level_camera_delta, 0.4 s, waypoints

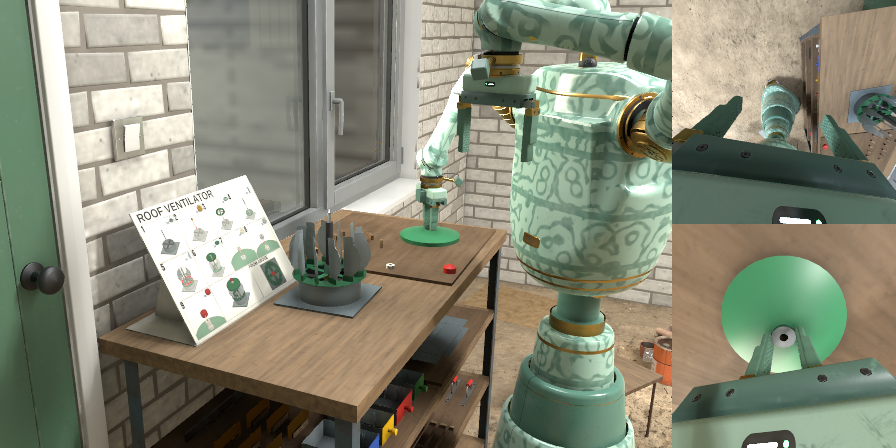R 286 570 1943, 0 100 1, 36 1 -93, 31. L 260 188 1080, 0 100 0, -69 0 72, 110. Base. Camera 621, 0 28 96, 100 0 0

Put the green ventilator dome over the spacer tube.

R489468492500501500469 L500500500 B500500500
